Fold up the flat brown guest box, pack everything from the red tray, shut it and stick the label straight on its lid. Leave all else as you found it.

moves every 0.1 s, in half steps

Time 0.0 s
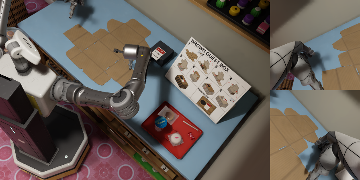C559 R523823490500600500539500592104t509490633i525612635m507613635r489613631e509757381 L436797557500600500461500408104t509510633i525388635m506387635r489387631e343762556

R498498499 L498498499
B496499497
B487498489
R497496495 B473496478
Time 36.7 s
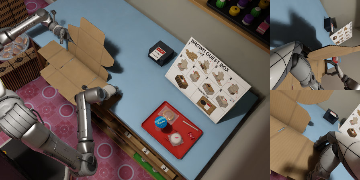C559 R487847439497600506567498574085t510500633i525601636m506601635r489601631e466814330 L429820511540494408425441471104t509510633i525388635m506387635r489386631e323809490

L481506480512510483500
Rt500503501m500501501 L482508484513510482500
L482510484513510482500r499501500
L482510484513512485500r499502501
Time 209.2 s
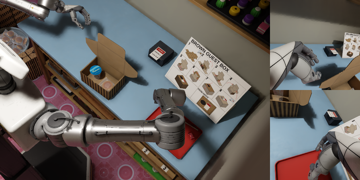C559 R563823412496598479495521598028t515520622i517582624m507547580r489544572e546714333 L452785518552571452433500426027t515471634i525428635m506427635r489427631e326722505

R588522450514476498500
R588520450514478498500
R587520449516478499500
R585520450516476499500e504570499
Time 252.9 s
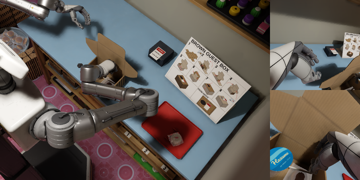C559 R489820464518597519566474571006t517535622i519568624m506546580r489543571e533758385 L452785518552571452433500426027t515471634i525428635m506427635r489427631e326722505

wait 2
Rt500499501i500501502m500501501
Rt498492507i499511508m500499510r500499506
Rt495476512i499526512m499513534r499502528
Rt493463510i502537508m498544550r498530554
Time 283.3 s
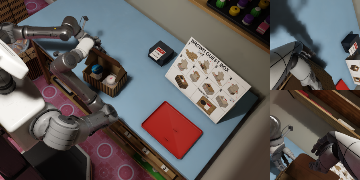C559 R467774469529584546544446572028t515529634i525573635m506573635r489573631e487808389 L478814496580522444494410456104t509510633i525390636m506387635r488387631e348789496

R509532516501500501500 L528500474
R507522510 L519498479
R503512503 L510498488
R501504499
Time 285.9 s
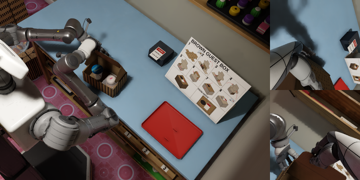C559 R469779472528584547544446571000t517541634i525556635m506557636r489557631e488810385 L482814493580522444494410456104t509510633i525390636m506387635r489387631e352791495

Rt503524490i498491495m500494496r500497499
Rt502522491r500496498
R496500490503500497500t502521491i498490496m499493497r500495498
R488508478509500495500t502521491r500496498
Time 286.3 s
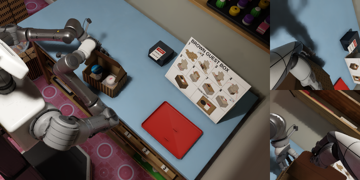C559 R468779471529583547543445571000t517544634i525557635m507557635r489557632e488810385 L482814493580522444494410456104t509510633i525390636m506387635r488386632e352791495

R483516470513500493500t502521492
R483520467514500492500t502521492 Lr501500499
R484522468517500489500t502521492
R485524473522502488500t502521491e516516447
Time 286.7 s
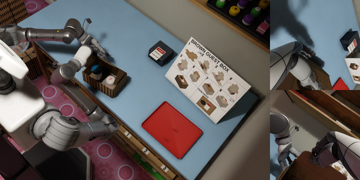C559 R465783466534576556539435565000t517544634i525557635m506557635r489557631e489815376 L482814492580522444494410456104t509510633i525390636m506387635r489387631e352791495

R487528474523502487500t501520491e519514444
R488532476523500487500t501520491e517514443
R491534478525500485500t501520491e519512444 L500498497
R493534484527500485500t501520492e521506453
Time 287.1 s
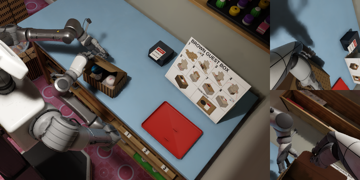C559 R462788461542560568532420552000t517544634i525557635m506557635r489557631e492818364 L482814492580522444494410456104t509510633i525390636m506387635r489386631e352791495

R496536490527500485500t501520492
R500536494527500485500t501520492 Lr499501501
R503536500526500484500t501520492 Lr498502501
R505532506526500484500t501520492r500497499 Lr497502501
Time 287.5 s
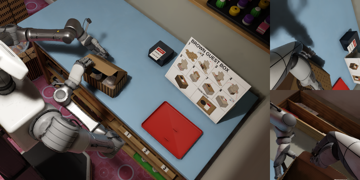C559 R461793459548540578521408534000t517543634i525556635m506557635r489556631e496818357 L482814493580522444493411456104t509510633i525390636m506387635r490385631e352791495

R508528509525500485500t501521491i498491496 Lr497503501
R507526510525498485500t501521491e520486509 L500498494
R508524512525498485500t501522491e517486515 Lr498502501
R511520512523500487500t501522491e511488517
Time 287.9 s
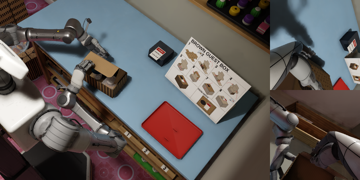C559 R462798462551519584509402516000t517543634i524556635m506557635r489556631e499816357 L482814493580522444494411456104t509510633i525390636m506387635r489386631e352791495

R509522513522500488500t501522491 Lr498502501
R511526514520500489500t501522491
R514528517519500491500t501522491
R515526519517500489500t501522491
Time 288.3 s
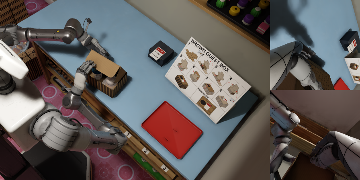C559 R464802464552500585500400500000t517542634i524557635m506558635r489556631e499815361 L482814493580522444494411456104t509510633i525390636m506387635r488386631e352791495

R515526522516500491500t501523491
R516526523514500492500t501523490r500498499 Lr499503501
R513520520509500495500t501523490
R509512513501500499500t501524490i499491496
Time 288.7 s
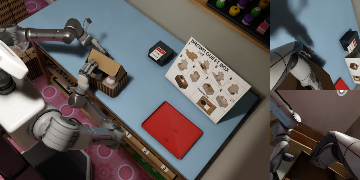C559 R466806468552484584492401487002t517540635i524558635m506560635r489557631e498814367 L482814493580522444493411455104t509510633i525390636m506387635r489386631e352791495

Rt501525490
Rt501525490
Rt501525490
Rt501525490
Rt501525490
Rt501525490r500498499
Rt501525490
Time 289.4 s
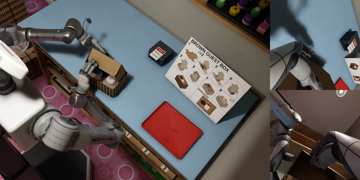C559 R466806468552484584491401486003t517540635i525558635m506561636r489557631e497814367 L482814493579522444494411455104t509510633i525390636m506387635r489386631e352791495

R501504501t500513495i499495498m500494498r500499500 L500498494500498500500r498504501
R501504499494500505500t500499500i500499500m500499500r500499500 L499498493503500497500
R499506496487500509500i500501500m500501500r500501500 L499498490504502496500
R495508491477500513500 L496498487507502493500
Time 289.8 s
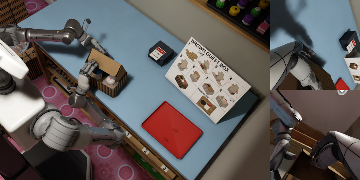C559 R466807468552488584494401490007t516537635i525560635m506562636r489558632e497815366 L482814492579523443492412453104t509510633i525390636m506387635r488388632e352791495

R492512486471500519500t500501499i500500499m500501499r500502500 L495498486513504491500
R492514483468500522500i500500499m500500499 L492498483519508488500r499501500
R492516483467500520500t500498499i500504499m500502499r500505500e498510466 L492500483520508487500
R493518484467500520500t500496499i500508500m500504499r500508499 L491502484519508488500r500501500
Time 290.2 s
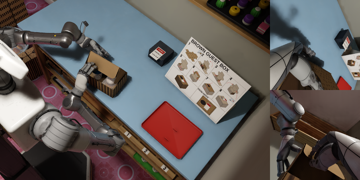C559 R464811465552514584507401512013t516535635i526562635m507567636r489560632e497817358 L480814490578524442482420443104t509510633i525390636m506387635r488388631e348793492

R492522483467500520500t499492499i499512501m500508499r500508499 L491504484519508488500r500500501
R491524481467500520500t499494500i499508501m500508499r500510500 L491504484520510487500r500499500
R491524481470500520500t500497500m500507499 L489504483523510487500
R491522481470500520500m500501500 L488506484525510485500r500499500
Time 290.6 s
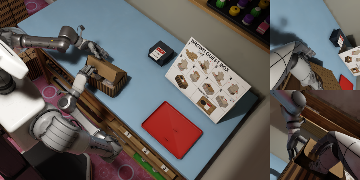C559 R462817462548541578522409535030t515528634i525573636m507576634r488572631e494821351 L478815487576526441471432433104t509510633i525390636m506387635r488388632e344796489

R492520483473500518500m500498501e488510484 L489508486523510484500
R493518487478500512500m500497501 L491508487523510484500r501500500
R495518489484500509500t500499500 L491508487523510484500r501500500
R493512487488500508500m500499500 L489508486526510484500
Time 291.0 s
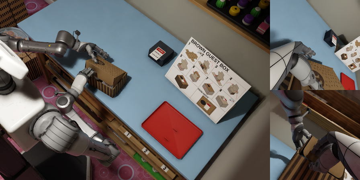C559 R460823459542559569531419550028t515528634i524572635m507573635r488573631e491822348 L476816485575527439459448425104t509510633i525390636m506387635r489387632e340799485

R490494469i501501500 L489508488523508487500
R485470440 L490508490517506489500
R497448426500500500500e510498458 L492506491514506489500
R521432429e528488460 L493508490516508488500t500502499
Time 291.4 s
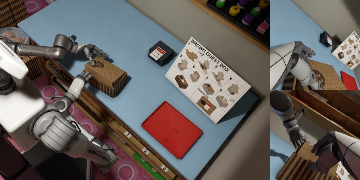C559 R458817448541561568532421552028t515529634i525573635m507573635r488573631e491823340 L474818483574530440451463421104t509509633i525390635m506387635r489387632e337802482

R537422435e538480462 L492510491520510486500
R544420439e539478463 L492510491523510487500
R534436452i499500500e529482473 L490510493523508487500
R518468475e514490489 L492510494520508487500
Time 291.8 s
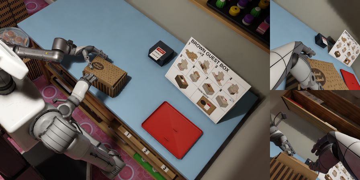C559 R466802436540562567532421553028t515529634i525573635m507573635r488573631e499819333 L473820482573532439443480421104t509511632i525390635m506387635r489387632e334803480

R504490493 L493508496516508488500
L493510496516508491500
L494508497513506493500t500499500
L496504498509504495500
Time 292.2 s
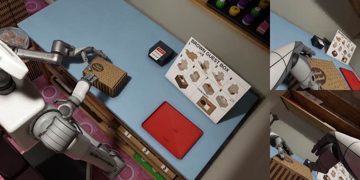C559 R467801435541561567532421552028t515529634i524573635m507573635r488573631e499819332 L471823481572534439437494422104t509511632i525389635m506387635r489387632e332803479

Lt500498500
Lt500498500
Lt501496501
hold
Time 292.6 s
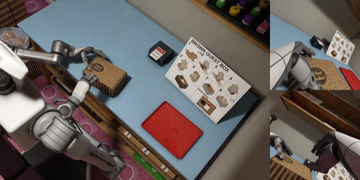C559 R467801435541561567532421552028t515529634i524573635m507573635r488573631e499819332 L471823481572534439437495423104t509508633i525389635m506387635r489387632e332803479

Lt501496501
hold
Lt500499500
hold
hold
hold
hold
L500498497
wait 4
Lt500501500
Lt499503500
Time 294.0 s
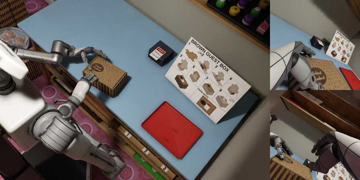C559 R467801435541561568532421552028t515529634i524573635m507573635r488573631e499819332 L471823481572534439437496423102t509507633i525389635m506387635r489387632e332803479

Lt499504500
hold
Rt499498501i500503501m500498499
Rt498488502i499514503m499488491r500492496
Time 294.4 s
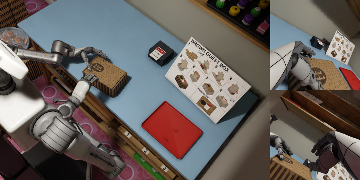C559 R467801435541561568532421552030t515527635i524575636m507571634r488573631e499819332 L471823481572534439437496423104t509510633i525389635m506387635r489387632e332803479

Rt496475502i496524502m499479473r499478481
Rt495469499i493531498m500477454r500470459
Rt496473496i494525496m501488459r502479452
Rt498485497i496515497m501499477r501494466
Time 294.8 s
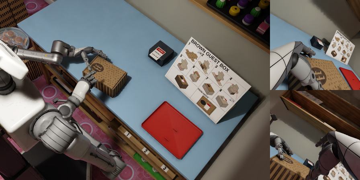C559 R467801435541561568532421552068t509494634i518610635m506547586r489542583e499819332 L471823481572534439437496423104t509510633i525389635m506387635r489387632e332803479

Rm500500491r500502483
Rr500501492
Rt500502500i499499500m500499498 Li500499500m500501500r500501500
R515496513494500503500t501506501i500497501 L498488504t501496501i500502500m500504500r500504500
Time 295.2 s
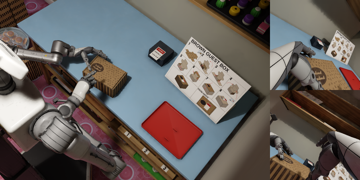C559 R467801436541562567532421553070t509492633i516609635m506547581r489543572e499819332 L471823481572534439437495423104t509510633i525389635m506388635r489387632e332803479

R537494531487498504500t501508500i499494500 L501474513t501493501i500506500m500508500r500508500
R550494541484496504500t502510500i500492500e543472531 L507462510508504503500t502490500i500509500m500510500r500510500
R554494543481494504500t502510500i500491499e551464531 L513454496520512509500t502490500i500510500m500511500r500510500
R555494541483494505500t502510500i500491500e550462527 L515452486526518514500t502490500i500510500m500511500r500510500
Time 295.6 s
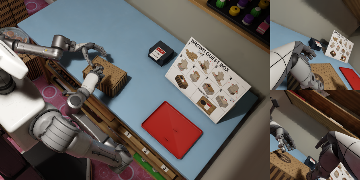C559 R477801445537571560533430563052t511504634i516598635m506547580r489543571e506814338 L473815482567543439433500426081t511498634i525401636m506400635r489400632e333796486

R555494539486492505500t502510500i500490500e550460521 L512454486528520515500t502491500i500510500m500511500r500510500
R557496537487492504500t502511500i500489500e553456513 L509458489526522514500t502490500i500510500m500510500r500511500
R558498539489490505500t502511501i500489500e555450506 L507460493526522514500t502490500i500510500m500510500r500511500
R560500537490488507500t502511501i500490500e552448497 L506464495528524512500t502490500i500511500m500511500r500511500
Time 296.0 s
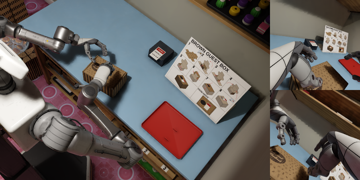C559 R489801453530578555531437572032t513517634i516585635m506547580r489543571e517805341 L474808481552561440422506438056t513485634i525414636m506414635r489413632e339779499

R560504534491488505500t501509500i500490500e550448495 L506466495527524511500t502490500i500511500m500511500r500511500e535394555
R558506533494486505500t501507500i500495500e546450490 L506470497524524511500t502491500i500511500m500511500r500511500e538394549
R558508533494486505500t501506500i500495500e541452489 L506474500525526509500t501491500i500511500m500511500r500511500
R561510533497486506500t500502500i500495500e534456487 L507478502525528509500t501491500i500506500m500505500r500506500
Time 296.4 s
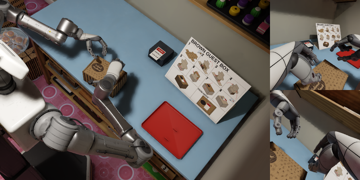C559 R501803461522582553526442578019t515526634i516577636m507547580r489543571e527795340 L475803481537575445411510455030t515474634i525428636m506428635r489427632e346758509

R560512532500486506500i500498500e529462487 L507482502524528508500t501492500i500505500m500505500r500505500
R561514530501486504500t501508498i501491498m500500498r500501499 L508486503522526506500t500496499i500505499m500502499
R560516529504486504500t500501500i500499500m500501500r500501500 L508488503524526505500t500501500i500501500m500501500r500501500
R560518529505486506500t500505499i500494499m500500499r500500499 L508490503524528505500t500499500i500501500m500501500r500501500
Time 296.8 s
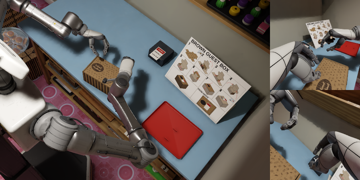C559 R514807469513582556520442579013t515530634i517572635m507547579r489544571e532788337 L477801482523585452404513476022t515469634i525432635m506430635r489430632e355740513

R557522529507486504500t499497501i499502501m500500501r500500501 L507494502524528505500t500495499i500503499m500501500
R557522529508488503500 L507498502523528504500t500501500i500500499m501500500
R557526529511490503500 L504502502523528504500t500500501i500499500m500501500
R557528529513490502500i500501500 L501502501524528502500t500495499i500502500m500502500
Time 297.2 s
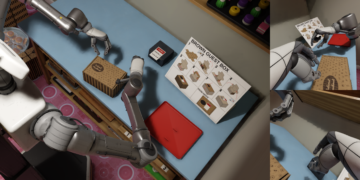C559 R526812476506578562514438577016t515528634i516573636m507547580r489544572e531789338 L478802484512592463401513498021t515468634i525432635m507431635r489431632e365724514

R554530529513492502500 L501504499524528502500t501485496i499508498m499504498
R551530529514494503500 L501508499524530502500t500501500i500499500m500499500
R551530529516496502500 L500512497523530501500t499506502m500498501e538476494
R549530526517498501500 L497514494523528501500e530494497
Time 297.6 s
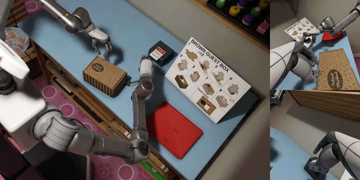C559 R538818482501572570512431571016t515528634i517573636m507547580r489544572e524798343 L478804485506597478403511521018t516466634i525432635m506431635r489431632e373716512

R543530525517500501500 L497516494523528501500i500498501e526502498
R537526522514502500500 L496518493523526501500
R533524521513502499500 L497518491521524499500
R531522518513502499500 L496516490518520499500
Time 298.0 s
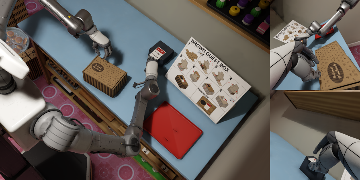C559 R546824488501564577512424564016t515528634i517573636m507547580r489544572e514806351 L478809484503600492409506541021t515468635i525431636m506431636r489431632e378716512

R528520518511504500500 L496514490516516499500
R517512512 L496510493510510499500
hold
R500498497501502499500
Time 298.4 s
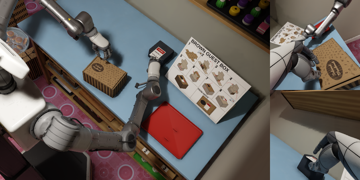C559 R549826490502561579513421560016t515528634i517573636m507547580r489544572e510809357 L477810484503600498411504546021t515468635i525431636m506431636r489431632e379716512

hold
R499498499
hold
hold
hold
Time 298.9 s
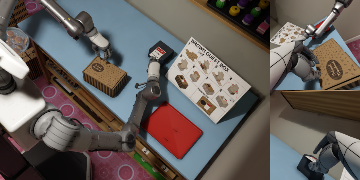C559 R549826490503561579513421560016t515528634i517573636m507547580r489544572e509809358 L477810484503600498411504546021t515468635i525431636m506431636r489431632e379716512

R497496500 L497500497
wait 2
L497498497
hold
R501502504500498500500
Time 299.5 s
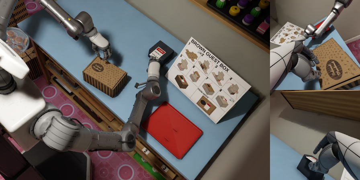C559 R549826490503561579513421560016t515528634i517573636m507547580r489544572e509809358 L477810484503600498411504546021t515468635i525431636m506431636r489431632e379716512

R509516524
R517526542500496500500
R517520547
R516508543
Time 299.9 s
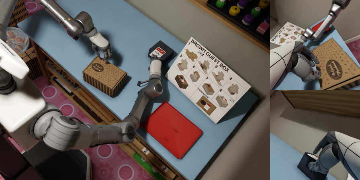C559 R552831498501560580512421560016t515528634i517573636m507547580r489544572e508805370 L477811484503600498411504546021t515468635i525431636m506431636r489431632e379716512

R512500533
R508496520
R503496509
hold
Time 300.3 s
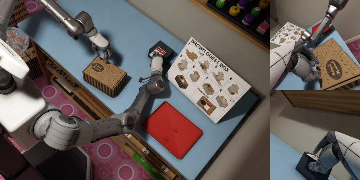C559 R554831503501561580512421560016t515528634i517573636m507547580r489544572e508802378 L477810484503600498411504546021t515468635i525431636m506431636r489431632e379716512

hold
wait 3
R499496496
hold
hold
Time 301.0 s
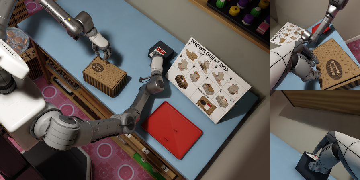C559 R554831503501561579512421560016t515528635i517573636m507547580r489544572e508802377 L477810484503600498411504546021t515468635i525431636m506431636r489431632e379716512

Rt500502500i499499500
Rt501505500i500496500
Rt501506500i500495500
Rt501505500i500494500
Rt501505500i500494500
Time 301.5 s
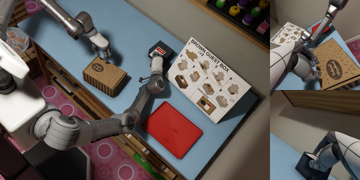C559 R554831503501561579512421560007t516534635i516568636m507547580r489544572e508802377 L477810484503600498411504546021t515468635i525431636m506431636r489431632e379716512

Rt501505500i501494500
Rt501505500i501494500
Rt501505500i501494500
Rt501505500i501494500
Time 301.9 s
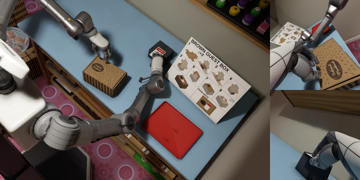C559 R554831503501561579512421560000t517540635i518561636m507547580r489544572e508802377 L477810484503600498411504546021t515468635i525431636m506431636r489431632e379716512

Rt501505500i501494500
Rt500501499i500497499
Rt501506498i501492497m500500499r500500499
Rt501512496i502488495m500500497r500500497
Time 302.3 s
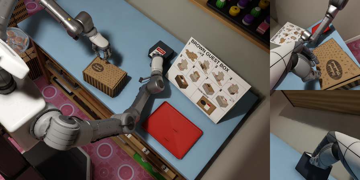C559 R554831503501561579512421560000t517541634i518559636m507547579r489544571e508802377 L477810484503600498411504546021t515468635i525431636m506431636r489431632e379716512

R497498497t501515495i502485494m500500496
Rt501514495i502486494r500500497
Rt501514495i503485494m500500497r500500497
Rt501513495m500500497r500500497
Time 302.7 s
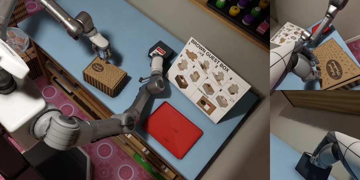C559 R554831503501561580512421560000t517543634i518559636m507547575r489544567e508802377 L477810484503600498411504546021t515468635i525431636m506431636r489431632e379716512

R496494493t501512495m500500497r500500497
R493488487t501512496m500500497r500501497
R489480480t500511496m500500497r500501497
R491470476t500508497i501487495m500500497r500501497
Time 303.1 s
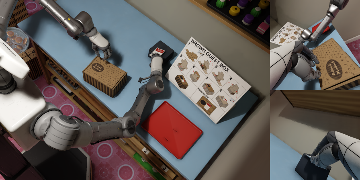C559 R553828501501561579512421560000t518545633i520556635m507547571r489545563e509803373 L477810484503600498411504546021t515468635i525431636m506431636r489431632e379716512

R491460476t500506498i500491497m500500497r500501497
R491456476t500505499i500493498m500501498 L499500499501500501500
R490448474t500505499r500501499 L499500499
R488444470t501507498i501492497m500501499
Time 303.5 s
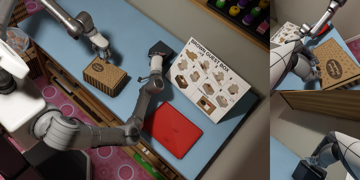C559 R551819496501561579512421561000t517544634i518556635m507548569r489546561e513804363 L477811484503600498411503546021t515468635i525431636m506431636r489431632e379716512

R491458476t500509497i501490496
Rt501510496i502489495
Rt501511496i502488495
R499498501t501511496
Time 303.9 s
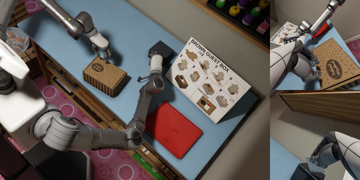C559 R551815494501561579512421560000t518544634i519556635m507548568r489546561e516803359 L477811484503600498411503546021t515468635i525431636m506431636r489431632e379716512

Rt501510496
R474494481504498502500t501510496
R439492456513498505500t501510496
R420494441515498508500t501511496
